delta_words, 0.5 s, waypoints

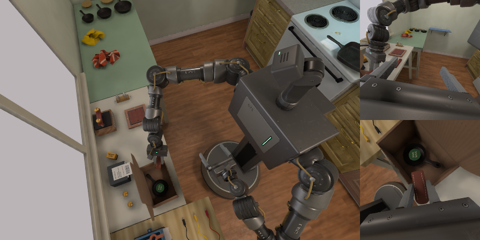R -172 1087 264, -2 90 -44, -100 1 7, 31. L 119 902 268, -46 23 86, 89 13 44, 110. Base. Camera 1220, -4 90 44, 100 4 0

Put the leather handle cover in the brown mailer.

R right 7 down 43 near 115 tipaway 0 close 6 L right 0 B500500500
